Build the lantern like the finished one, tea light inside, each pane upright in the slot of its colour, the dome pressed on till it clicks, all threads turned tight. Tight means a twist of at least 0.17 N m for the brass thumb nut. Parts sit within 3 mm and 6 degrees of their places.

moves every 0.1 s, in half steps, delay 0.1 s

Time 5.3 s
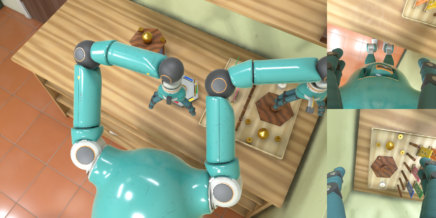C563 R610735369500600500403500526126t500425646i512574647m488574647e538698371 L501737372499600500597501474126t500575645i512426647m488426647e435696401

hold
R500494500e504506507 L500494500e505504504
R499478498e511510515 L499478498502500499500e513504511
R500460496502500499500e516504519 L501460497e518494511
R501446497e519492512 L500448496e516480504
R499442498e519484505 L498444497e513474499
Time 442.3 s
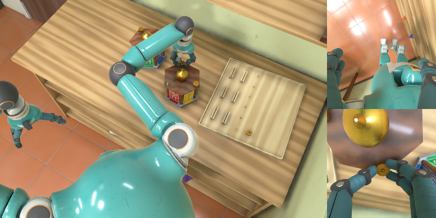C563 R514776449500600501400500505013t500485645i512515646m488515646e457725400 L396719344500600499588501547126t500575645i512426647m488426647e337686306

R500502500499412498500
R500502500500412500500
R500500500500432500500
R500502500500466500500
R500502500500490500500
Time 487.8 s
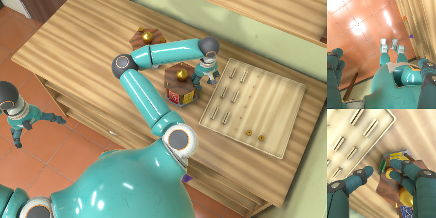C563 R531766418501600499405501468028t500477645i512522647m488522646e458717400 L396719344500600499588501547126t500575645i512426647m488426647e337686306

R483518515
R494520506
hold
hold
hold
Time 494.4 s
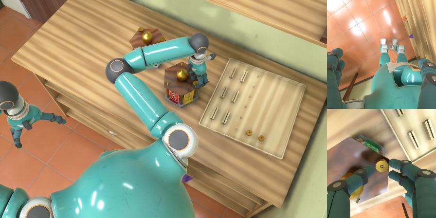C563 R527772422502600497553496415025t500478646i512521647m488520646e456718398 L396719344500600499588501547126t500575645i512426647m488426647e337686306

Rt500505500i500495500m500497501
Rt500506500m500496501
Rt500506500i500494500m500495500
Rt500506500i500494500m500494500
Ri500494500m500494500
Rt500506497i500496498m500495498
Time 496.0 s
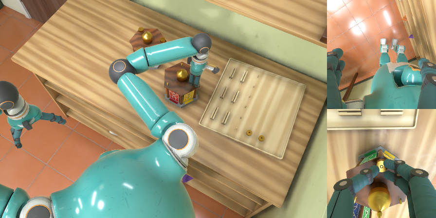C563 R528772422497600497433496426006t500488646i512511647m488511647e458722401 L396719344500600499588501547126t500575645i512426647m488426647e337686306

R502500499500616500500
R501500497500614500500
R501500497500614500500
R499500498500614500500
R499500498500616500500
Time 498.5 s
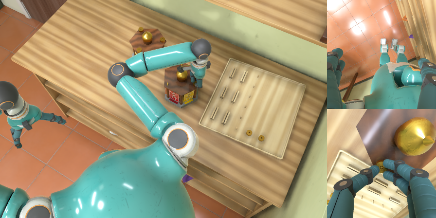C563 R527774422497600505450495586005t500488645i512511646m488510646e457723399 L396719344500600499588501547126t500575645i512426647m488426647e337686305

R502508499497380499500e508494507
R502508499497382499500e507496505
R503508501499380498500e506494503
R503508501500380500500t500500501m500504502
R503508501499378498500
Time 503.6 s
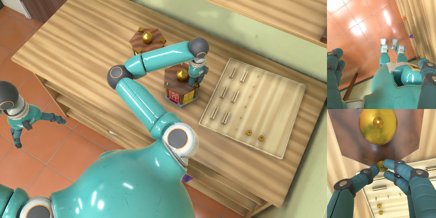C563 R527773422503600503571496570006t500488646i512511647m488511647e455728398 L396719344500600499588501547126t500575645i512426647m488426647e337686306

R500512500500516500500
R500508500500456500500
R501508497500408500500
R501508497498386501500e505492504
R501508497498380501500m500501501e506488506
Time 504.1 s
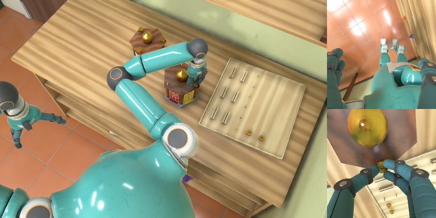C563 R527773422502600504553495585006t500488646i512511646m488510646e455728398 L396719344500600499588501547126t500575645i512426647m488426647e337686306

R502508499498380501500t500500499
R502508499498378501500
R502508499498380501500i500500501
R502508499498380501500
R502508499500380500500m500502501e507492505
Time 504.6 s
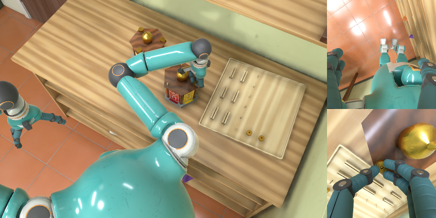C563 R527773422498600504449495586005t500488645i512511646m488510646e457726400 L396719344500600499588501547126t500575645i512426647m488426647e337686306

R502508499500380500500t500500501m500503502e506490503
R502508499497380499500e505494504
R502508499497380499500
R500508500500380500500
R501508502500380500500m500503502
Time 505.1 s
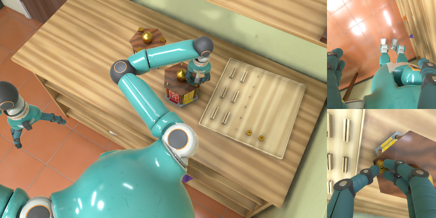C563 R527773422495600500402495483005t500488646i512511646m488510646e459723401 L396719344500600499588501547126t500575645i512426647m488426647e337686306

R501508502499380498500i500500502m500504502
R501508502499382498500e495494496
R500508500500380500500m500504501e494490494
R500510500500380500500e493494492
R501510502500380500500i500500501m500504501e492496493
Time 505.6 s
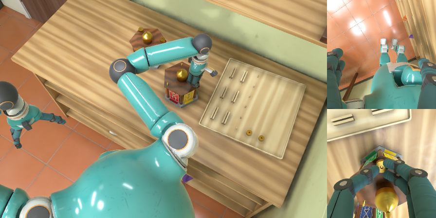C563 R527773422498600496470496405006t500488646i512510647m488512647e458721400 L396719344500600499588501547126t500575645i512426647m488426647e337686305

R499508503500378500500i500501501m500500499e489496493
R499508503500380500500m500498500e489494493
R499508503501380502500m500498499
R498508501501380502500
R498508501501380502500i500502501
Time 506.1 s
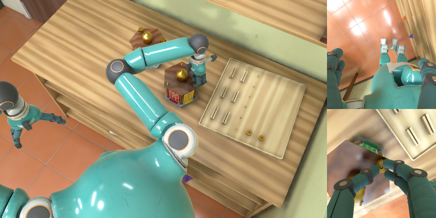C563 R527773422503600496563496423006t500488646i512510647m488512647e455718398 L396719344500600499588501547126t500575645i512426647m488426647e337686306

R498508501501380502500
R498508501500390500500
R498508501500430500500
R498508501501472502500i500502501
hold
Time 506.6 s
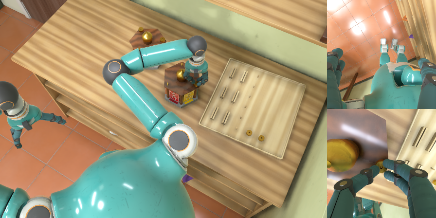C563 R527773422505600500600495497005t500488646i512511647m488511646e454716396 L396719344500600499588501547126t500575645i512426647m488426647e337686306

hold
R499502503t500499500
R499496503498506501500i500502501
R499496503498548501500e503496501
R501496502500592500500i500500499
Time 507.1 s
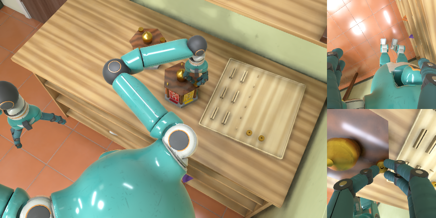C563 R527773422504600499598496482007t500487646i512512647m488511647e454716397 L396719344500600499588501547126t500575645i512426647m488426647e337686306

R501498502500612500500i500499499
R503502501500616500500
R503502501500618500500t500501500
R503500501500618500500
R502500499500618500500
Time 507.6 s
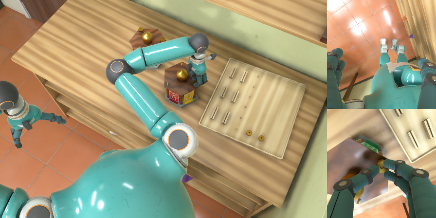C563 R527772422501600496521496402006t500488646i512512646m488511647e456720399 L396719344500600499588501547126t500575645i512426647m488426647e337686305

R502500499500618500500
R502500499500620500500
R502500499500616500500
R502502499500616500500e505504504
R501502497500618500500
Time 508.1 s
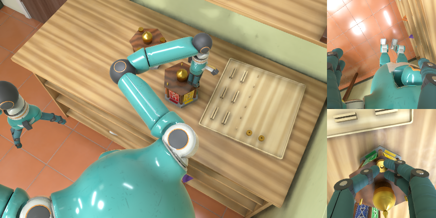C563 R528772422496600497422496437006t500488646i512512646m488511647e459723401 L396719344500600499588501547126t500575645i512426647m488426647e337686305

R501500497500618500500
R501500497500618500500e500498500
R499500498500618500500e495476496
R499500498500618500500
R499500498500616500500
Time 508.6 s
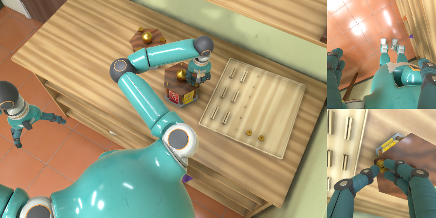C563 R528772422496600502409496541006t500488646i512512646m488511647e458721401 L396719344500600499588501547126t500575645i512426647m488426647e337686306

R499500498500616500500
R497500499498618501500e492506493
R497500499500618500500
R497500499500616500500
R497502499500616500500
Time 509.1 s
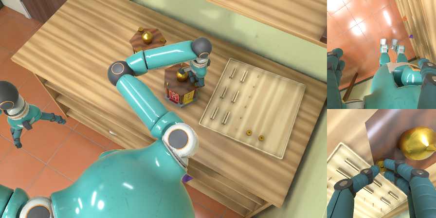C563 R527772421499600504483496599006t500488646i512512646m488511647e456724399 L396719344500600499588501547126t500575645i512426647m488426647e337686305

R497500502500618500500
R498500501500618500500
R498502501500618500500
R499504503500610500500
R499506503500568500500e497502499
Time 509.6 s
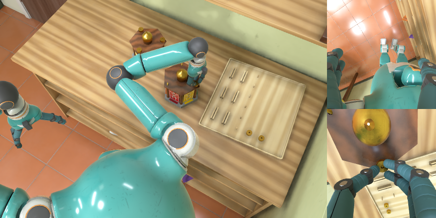C563 R527773422503600502583496556006t500488646i512512646m488511647e455728398 L396719344500600499588501547126t500575645i512426647m488426647e337686305

R500510500500518500500
R501508497501456502500
R501506497501408502500
R502506499500386500500t500499500i500499500m500500501
R502506499500382500500
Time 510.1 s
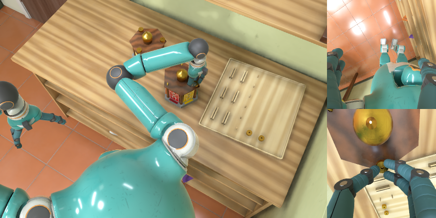C563 R527773422502600504545495589005t500489645i512512647m488510646e455727398 L396719344500600499588501547126t500575645i512426647m488426647e337686306

R502506499498380501500e506488506
R502506499498380501500t500499500
R500506500500380500500m500502502
R500506500500380500500m500503502
R500506500498378501500
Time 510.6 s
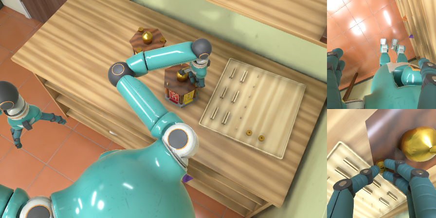C563 R527773422497600504433496574005t500488645i512512647m488508646e457724400 L396719344500600499588501547126t500575645i512426647m488426647e337686306

R502506499498380501500m500504503e508488507
R502506499498380501500m500505503
R500506500498380501500m500506503
R500506500498380501500
R500506500500380500500i500498499m500507503e500492500
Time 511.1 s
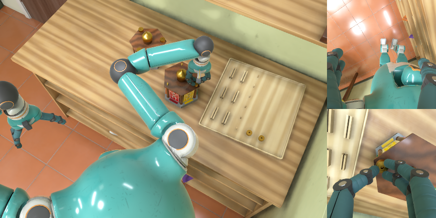C563 R528773422495600499401495485005t500488645i512512647m488508646e459722401 L396719344500600499588501547126t500575645i512426647m488426647e337686306

R500506500500380500500m500508503
R500506500499380498500
R500506500499380498500m500509503
R500506500500380500500i500497499m500509503e494490494
R500506500500380500500m500510503
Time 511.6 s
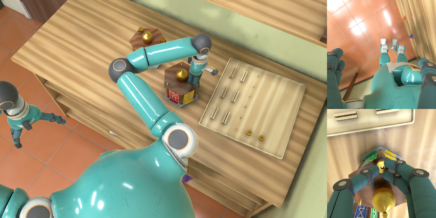C563 R527773422499600497479496402006t500488645i512512647m488509646e458719400 L396719344500600499588501547126t500575645i512426647m488426647e337686306

R500506500499380498500m500510504
R497506499499382498500m500510504e490490490
R497506499500380500500i500496499m500510504
R499506498500380500500m500511504
R499506498500380500500
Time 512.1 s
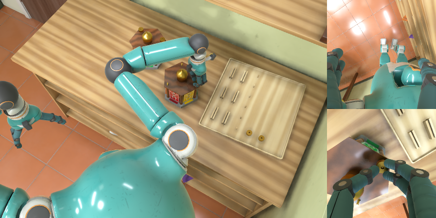C563 R527773422503600498577496436006t500488645i512512647m488509646e455716398 L396719344500600499588501547126t500575645i512426647m488426647e337686306

R499506498500382500500e492482491
R499506498500388500500m500512504
R501506497500426500500i500496498
Ri500495498
R500506500500494500500
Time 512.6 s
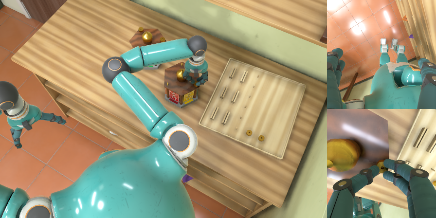C563 R527773422504600500600496495006t500488645i512512647m488510646e454712396 L396719344500600499588501547126t500575645i512426647m488426647e337686305

Rm500513505
hold
R502504499
R502500499
R502496499500506500500m500513504
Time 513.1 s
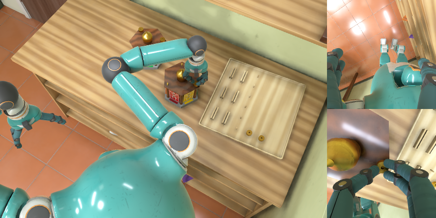C563 R527772422504600500600496494007t500488645i512509646m488515649e454712396 L396719344500600499588501547126t500575645i512426647m488426647e337686305

R503496501500546500500i500499499
R501498502500590500500i500502501m500497499
R501500502500612500500i500503501m500491497
R501500502500618500500m500490496
R503500501500618500500
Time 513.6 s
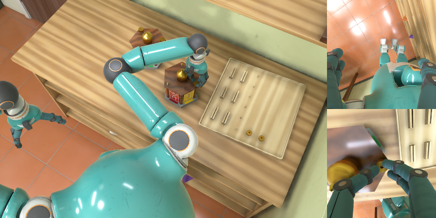C563 R527772422503600497568496426007t500488645i512510646m488514648e455716398 L396719344500600499588501547126t500575645i512426647m488426647e337686305

R503500501500618500500m500497499
R503502501500618500500
R502500499500616500500m500499500e509506508
R503500498500616500500
R502500499500616500500
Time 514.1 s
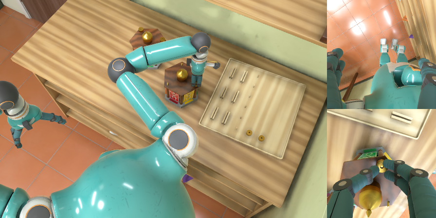C563 R528772422499600496466496406006t500488645i512510646m488512647e458719400 L396719344500600499588501547126t500575645i512426647m488426647e337686306

R501502497500618500500
R501500497500616500500
R501500497500616500500
R499500498500616500500
R499500498500618500500e497504499
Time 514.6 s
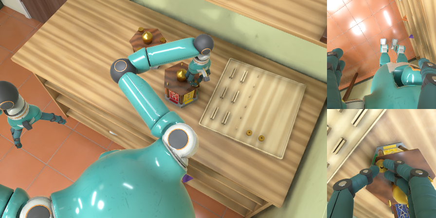C563 R528772422496600499401496487006t500488645i512510646m488511647e459723401 L396719344500600499588501547126t500575645i512426647m488426647e337686305

R499500498500616500500
R499500498500618500500
R499500498500618500500
R497502499500618500500
R497500499500616500500
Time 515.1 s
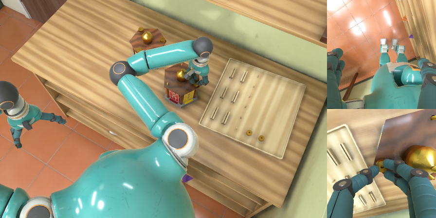C563 R527772421498600504443496582006t500488645i512510646m488511647e457725400 L396719344500600499588501547126t500575645i512426647m488426647e337686306

R497500499500616500500e491504492
R498500501500616500500
R498500501500618500500
R498502501500618500500
R498502501501616502500
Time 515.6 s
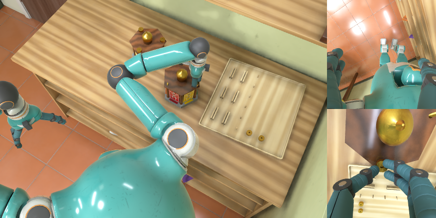C563 R527772422502600504546496589006t500488645i512510646m488511647e455728398 L396719344500600499588501547126t500575645i512426647m488426647e337686306

R499502503501610502500
R499506503500570500500
R500510500500516500500
R501508497500454500500
R501506497500408500500e501492502
